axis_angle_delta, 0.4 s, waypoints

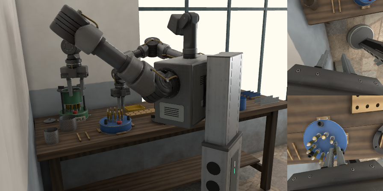R 532 -55 132, 0 0 -100, -39 -92 0, 10. L 431 350 320, 0 0 -100, -80 -61 0, 41. Base. Camera -462 1057 582, 58 -78 -25, -81 -59 -3

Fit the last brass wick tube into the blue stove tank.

right position: 0.0 0.0 -0.9; rotation: 0.05 -0.31 0.95 0.1; gripper: 0.0
left position: 0.0 0.0 0.0; rotation: -0.15 -0.45 0.88 0.5
base: 0.0 0.0 0.0
